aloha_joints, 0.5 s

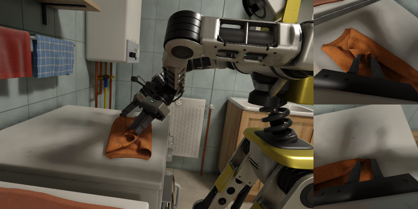R joints 77 56 -101 115 -152 56 79, 521 -218 886, 70 4 -71, 6 -100 0, 30. L joints 95 -6 -118 94 -120 92 137, 453 -6 891, 60 35 -72, 50 -86 0, 30. Torso joints 411. Base. Camera 412 627 1120, -4 -98 -22, -100 2 8
[1.655, -0.102, -2.065, 1.649, -2.096, 1.601, 2.393, 0.27, 1.347, 0.980, -1.762, 2.002, -2.655, 0.984, 1.378, 0.28, 0.411, 0.000, 0.000, 0.000]

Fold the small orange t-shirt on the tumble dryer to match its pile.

[1.751, -0.002, -1.990, 1.756, -2.013, 1.532, 2.256, 0.22, 1.496, 0.967, -1.760, 2.027, -2.366, 1.085, 1.254, 0.22, 0.410, 0.000, 0.000, 0.000]
